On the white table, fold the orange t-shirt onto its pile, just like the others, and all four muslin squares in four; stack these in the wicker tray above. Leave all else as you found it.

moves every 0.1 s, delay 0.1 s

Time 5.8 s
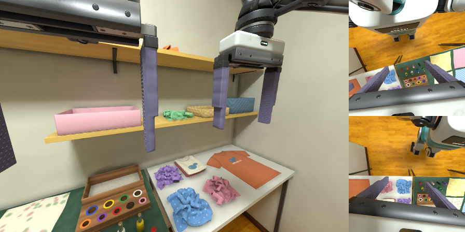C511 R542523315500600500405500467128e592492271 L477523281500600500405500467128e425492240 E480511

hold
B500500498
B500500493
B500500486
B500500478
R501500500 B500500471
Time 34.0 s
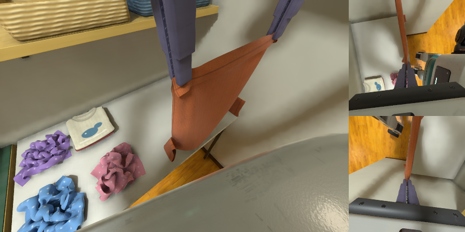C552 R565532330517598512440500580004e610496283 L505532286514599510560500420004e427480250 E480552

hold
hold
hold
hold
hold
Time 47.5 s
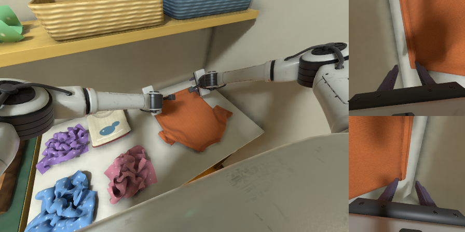C552 R533625404484566574469426559060e593542313 L467625370475567570531574441060e435543280 E480552

R495500509 L495500509
R494500510 L495500510
R494500512 L494501512
R494501512 L494501512
R494501510e488498504 L495501510
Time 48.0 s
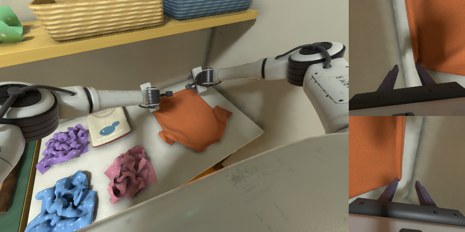C552 R530624410484566574469426560060e588543315 L464625376475567570531574441060e436544280 E480552

R496500507 L496500507
hold
hold
L500500500
hold
R500501500
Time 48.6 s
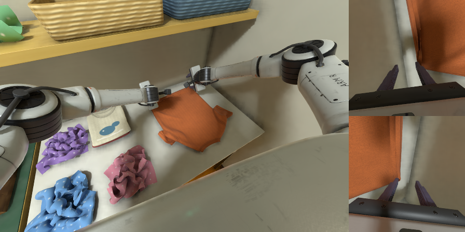C552 R529624413484566574469426559060e584542316 L463625378475567570531574441060e436545280 E480552

R499503501 L500502500
R499504502 L500504501
R498504503 L499504502
R497502504 L498503504
R496501507 L496502506
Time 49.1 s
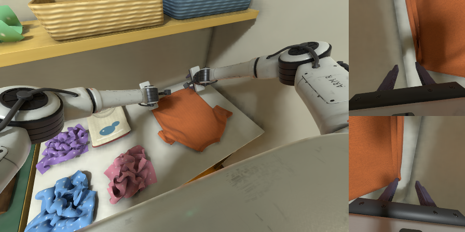C552 R528626414484566574469426559060e583543317 L462626379475567570531574441060e437546280 E480552

R495501508 L495502508
R496501509 L495502509
R496501509 L495502509
R496501509 L495502508
R495501508 L495502508
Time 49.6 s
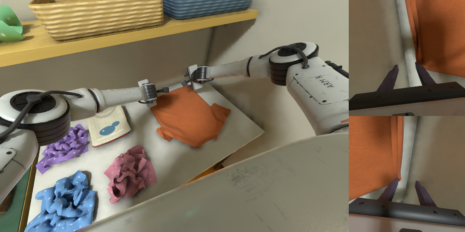C552 R526626418484566574469426560060e578544318 L460626383475567570531574441060e439548280 E480552

R495501508 L496502508
R496501508 L496502508
R497501507 L496502507
R498501505 L497502505
hold
